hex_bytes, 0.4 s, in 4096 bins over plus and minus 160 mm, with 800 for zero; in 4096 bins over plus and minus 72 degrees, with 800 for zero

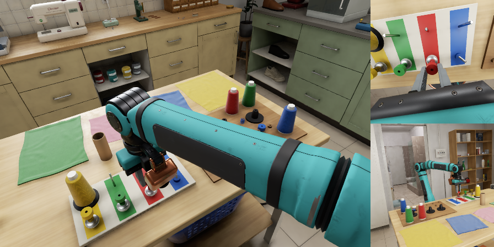R -129 493 382, 0 100 0, 80 0 60, 27. Camera 579, -3 63 78, 100 6 0

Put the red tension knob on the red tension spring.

80280385B800800800D93
